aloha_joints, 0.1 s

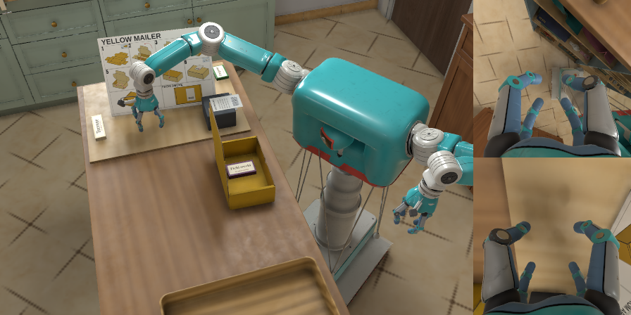R joints 108 94 -111 72 -69 82 -21, 456 -615 76, 4 -2 -100, -97 -26 -3, 88, tips 0 -51 123, 50 0 123, 0 51 123, -51 0 123. L joints 91 107 -56 128 -61 88 5, 340 350 172, 21 -13 -97, 71 -66 24, 46, tips 0 29 123, 30 0 123, 0 -30 123, -29 0 123. Torso joints 325. Base. Camera 1261 525 1329, -51 -45 -73, -65 76 -2
[1.596, 1.869, -0.970, 2.243, -1.060, 1.535, 0.088, 0.36, 0.000, 0.029, 0.123, 0.030, 0.000, 0.123, 0.000, -0.030, 0.123, -0.029, 0.000, 0.123, 1.883, 1.641, -1.936, 1.259, -1.198, 1.439, -0.362, 0.70, 0.000, -0.051, 0.123, 0.050, 0.000, 0.123, 0.000, 0.051, 0.123, -0.051, 0.000, 0.123, 0.325, 0.000, 0.000, 0.000]

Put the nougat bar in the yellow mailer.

[1.596, 1.865, -0.966, 2.242, -1.063, 1.540, 0.103, 0.36, 0.000, 0.029, 0.123, 0.030, 0.000, 0.123, 0.000, -0.030, 0.123, -0.030, 0.000, 0.123, 1.866, 1.586, -1.918, 1.230, -1.193, 1.432, -0.363, 0.70, 0.000, -0.051, 0.123, 0.050, 0.000, 0.123, 0.000, 0.051, 0.123, -0.052, 0.000, 0.123, 0.325, -0.003, 0.000, -0.011]
